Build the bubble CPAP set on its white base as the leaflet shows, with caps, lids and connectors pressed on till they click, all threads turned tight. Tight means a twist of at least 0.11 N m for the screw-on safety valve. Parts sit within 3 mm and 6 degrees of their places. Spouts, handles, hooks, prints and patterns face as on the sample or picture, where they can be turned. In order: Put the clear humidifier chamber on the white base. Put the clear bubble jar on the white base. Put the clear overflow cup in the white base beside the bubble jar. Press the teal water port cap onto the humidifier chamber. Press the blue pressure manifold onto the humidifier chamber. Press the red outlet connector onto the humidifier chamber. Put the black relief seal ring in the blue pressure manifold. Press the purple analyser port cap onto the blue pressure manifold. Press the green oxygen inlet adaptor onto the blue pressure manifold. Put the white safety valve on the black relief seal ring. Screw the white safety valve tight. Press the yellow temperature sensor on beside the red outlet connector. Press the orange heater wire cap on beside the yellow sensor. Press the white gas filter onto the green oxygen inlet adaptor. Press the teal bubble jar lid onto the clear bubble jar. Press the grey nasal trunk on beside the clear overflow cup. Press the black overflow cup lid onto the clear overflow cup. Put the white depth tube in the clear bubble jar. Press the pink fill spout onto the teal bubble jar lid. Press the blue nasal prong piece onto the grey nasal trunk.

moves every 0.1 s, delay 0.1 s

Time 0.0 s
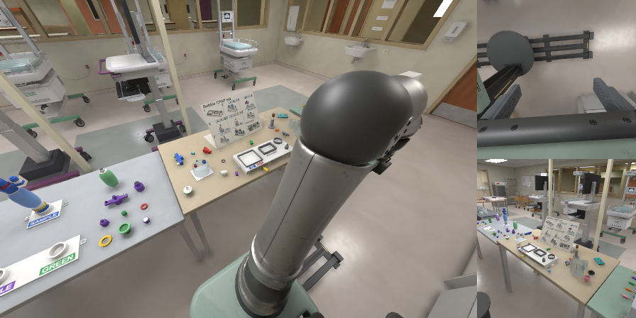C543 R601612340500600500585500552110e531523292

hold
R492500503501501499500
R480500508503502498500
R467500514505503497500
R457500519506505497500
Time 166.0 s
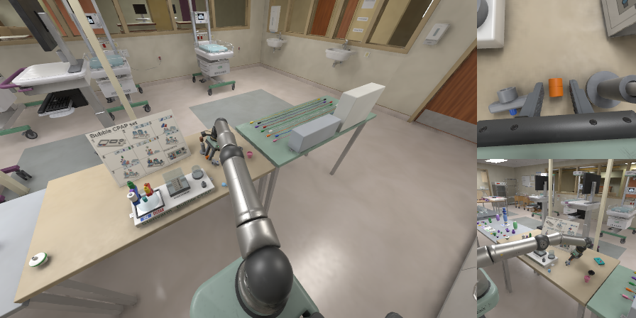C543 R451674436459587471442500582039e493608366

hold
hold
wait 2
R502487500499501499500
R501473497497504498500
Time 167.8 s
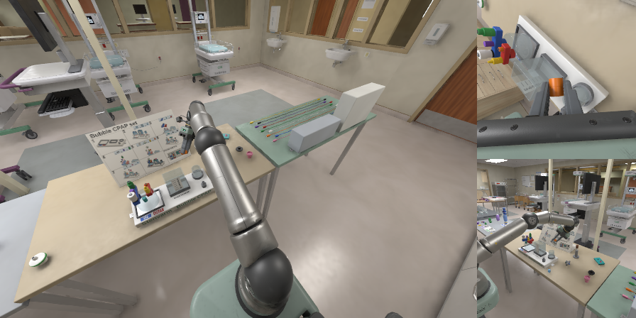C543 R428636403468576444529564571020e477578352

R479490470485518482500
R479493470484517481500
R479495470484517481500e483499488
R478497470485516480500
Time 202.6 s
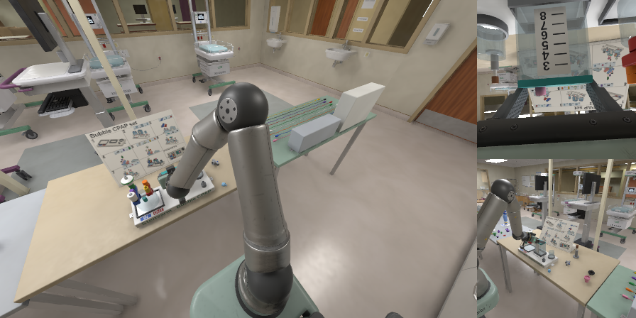C543 R422638376454548574415500447089e502536325

R500513500
R500516500
R500518500
R499501501499500499500
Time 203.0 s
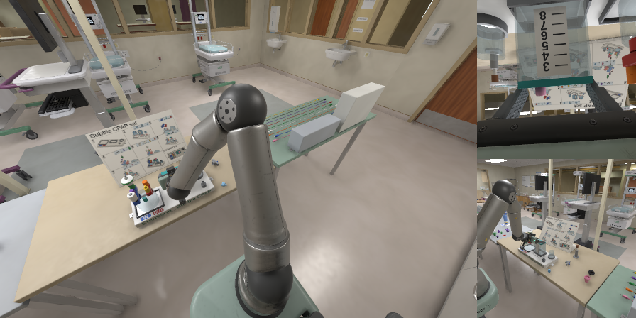C543 R421638376453546575415501447089e501537327

R500501501497500498500
hold
hold
hold
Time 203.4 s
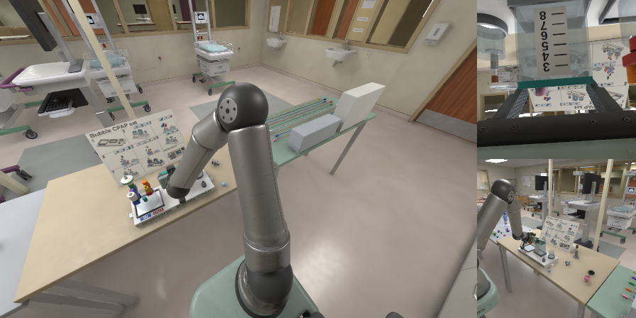C543 R422638376453548575415501447088e502537325

hold
R500502499499500499510
hold
hold
hold
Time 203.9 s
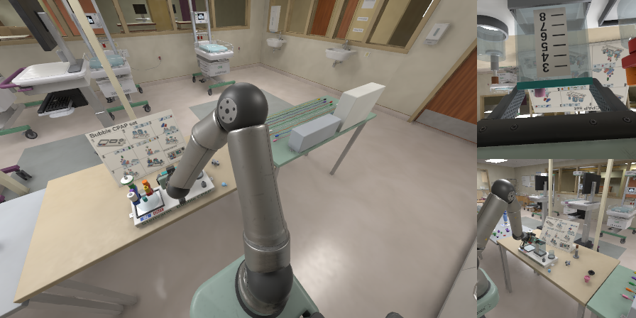C543 R422638376454549574415501447098e502537325

R502497499
R505487494
R508477491499499498500
R510471498497496495500
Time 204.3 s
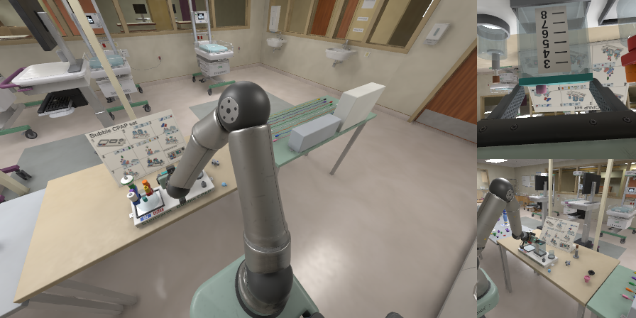C544 R423636374454549574415501447098e503534321

R513474508496492491500
R515484515495487488500
R515495520494484486500
R515500522494483486500
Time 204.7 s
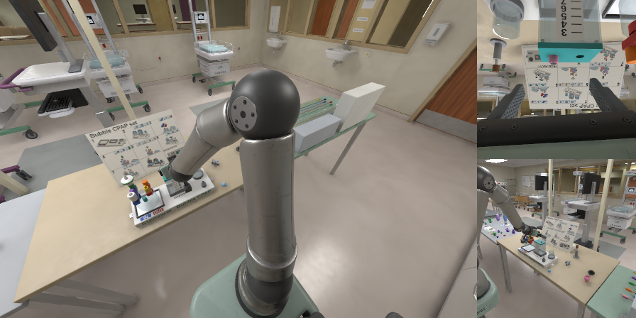C543 R428626377452559565423508437098e509526305

R515501521494482488479
R515501521494481489500
R516503522494480490500
R515505521495480492500
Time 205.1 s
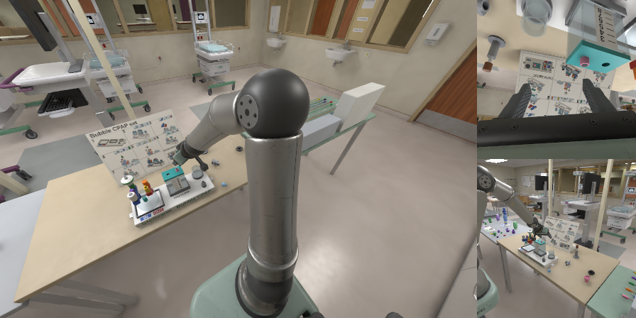C543 R435626387450573546446514417077e512526307

R516507521495479493500
R516511520495479494500
R516514520495479495500
R516516521495479497500e515526541
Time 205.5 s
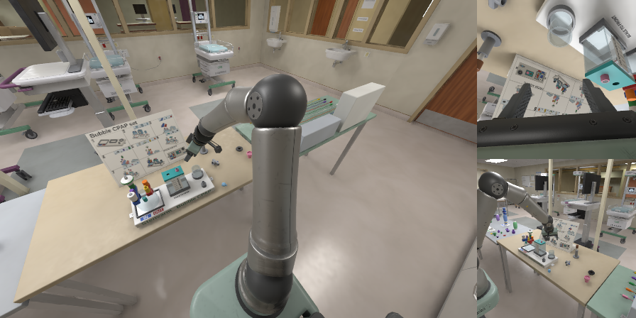C543 R441628395448581526473513405077e517532320

R515519521495478498500e516531543
R516522521495478500500
R515524520495479501500
R516526521495479502500
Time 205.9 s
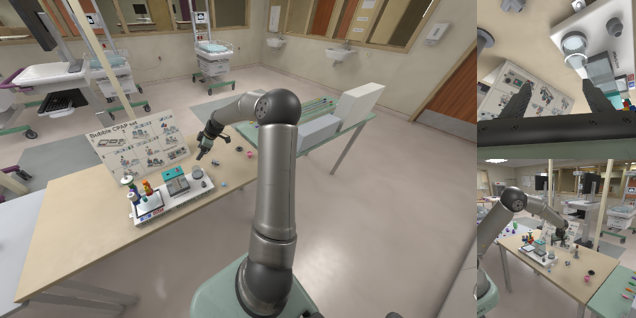C543 R449637405447585498511505401077e523545338

R515528521495478503500
R515530521495479505500
R515531520495480507500
R516531520495480508500
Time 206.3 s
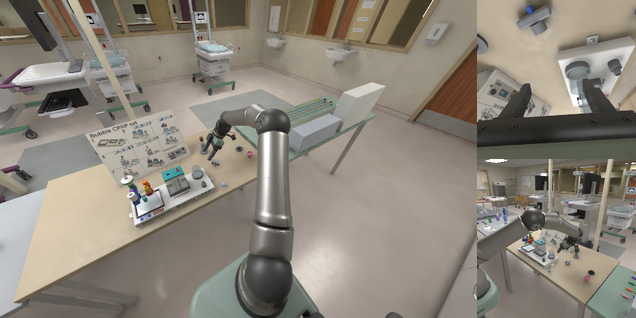C543 R457649415447581474543499410077e525567356

R514530519496482507500
R511526515497486506500
R508518510498491505500
R504508505499496503500
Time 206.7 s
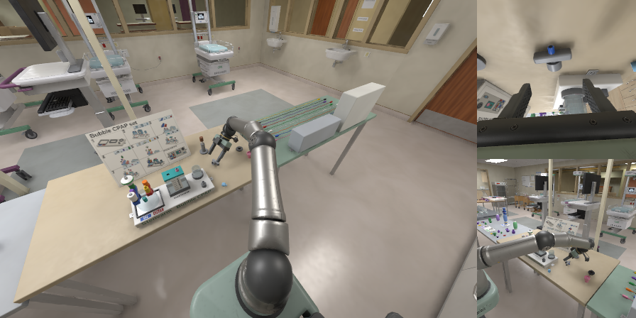C543 R463662423449573454566499425077e521595367

R501502502
hold
hold
R499504499499500500500
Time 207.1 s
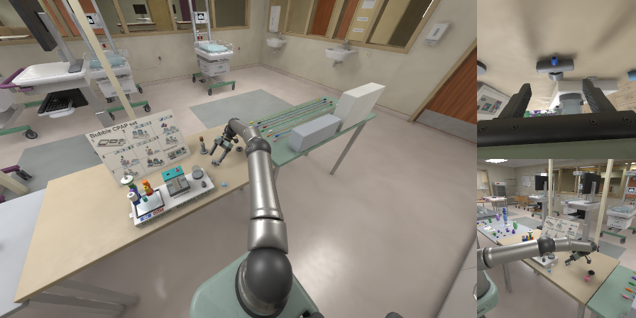C543 R464665424448571452569500427077e519601368

R498509498498500501500
R497514498
R498514498
R499513498
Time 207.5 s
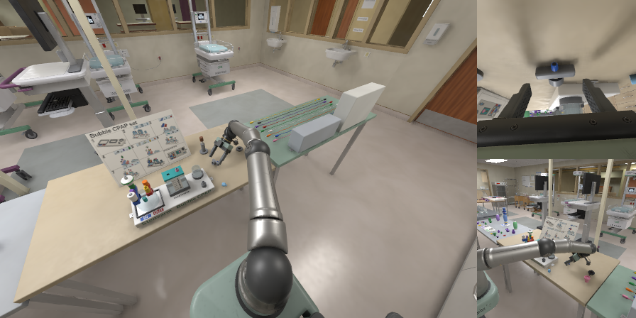C543 R463668423448569451569500427077e518604369

R499510499
R499507500
R499504500
hold
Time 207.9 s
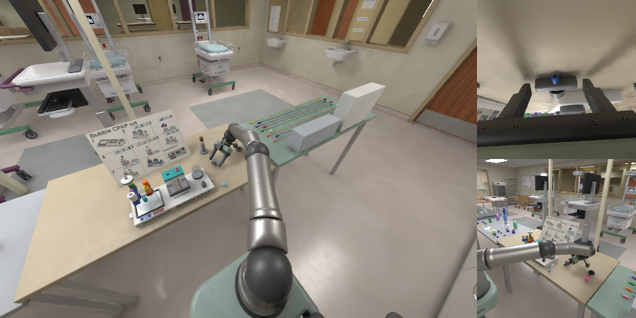C543 R463673423448569450569500427077e518606369

hold
R500500500500500500460
R501500500500500500460
R500500500500500500460
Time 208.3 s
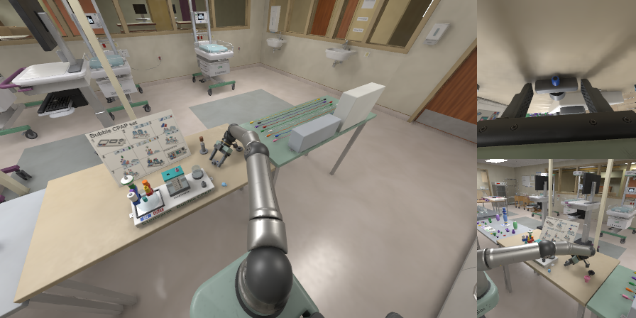C543 R463673423448569451569500427059e518606369

R500500500500500500490
R500500500500500500490
R500500500500500500490
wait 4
R503489501501500500500
R506479501504499501500
R512479496512497503500
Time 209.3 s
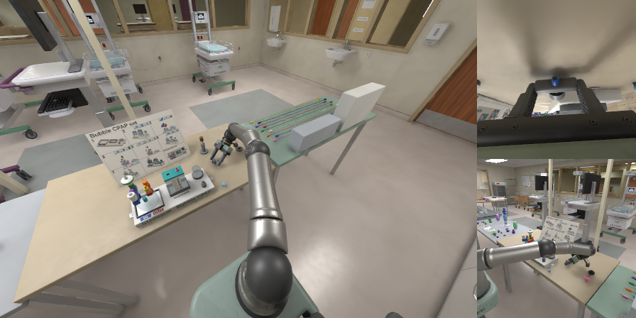C543 R463670423448570452569501427059e518604369

R516485490519494505500e540448485
R519486486523492505500e543447479
R519487485526492504500e540448474
R520487484527491504500
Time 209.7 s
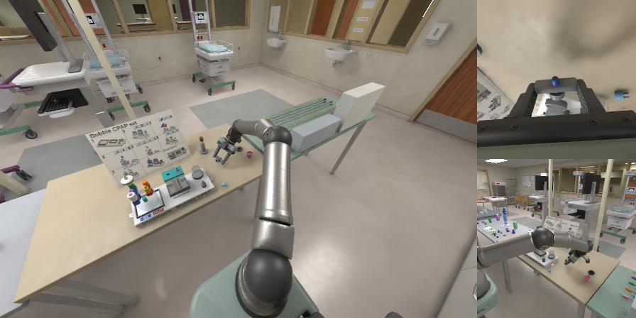C543 R470663419446579469574526438059e533584362

R521487484527490503500
R520488484526490501500
R520487484526491500500
R520487485526491500500
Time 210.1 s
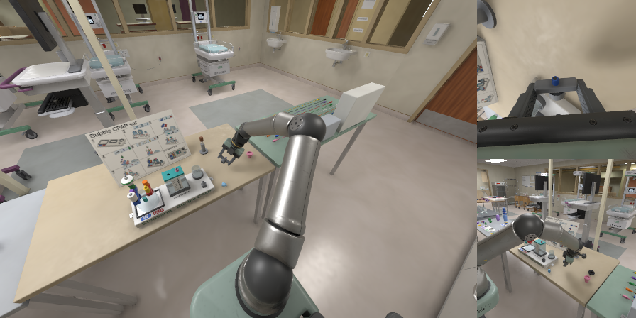C543 R480658412446584496580549467059e548564348

R521487484526490499500
R520487484526490498500
R520486485527490497500
R520486485526491496500
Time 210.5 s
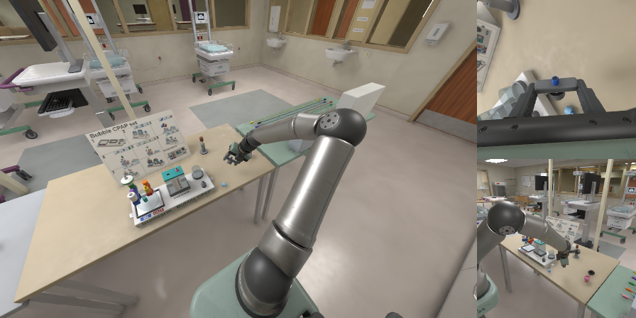C543 R489652405447582523584554501059e560553332

R519486485524492495500
R516488488521494495500
R513491491516495496500
R508495495510497498500
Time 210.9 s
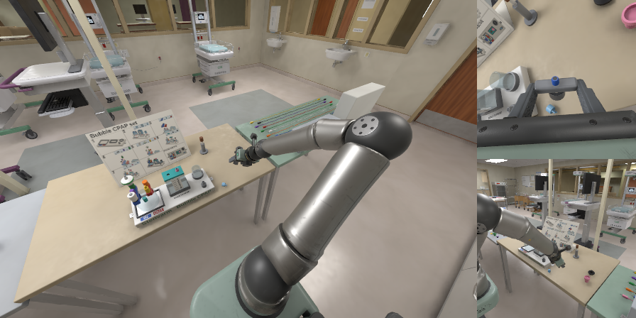C543 R496646399449575543586544526059e568547317

hold
hold
hold
R500500500
B500505500
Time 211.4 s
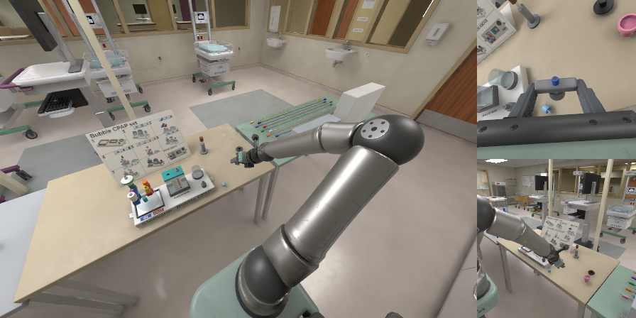C543 R498645398449571548586540532059e570547313

B500516500
B500530500
B500542500
B499551501
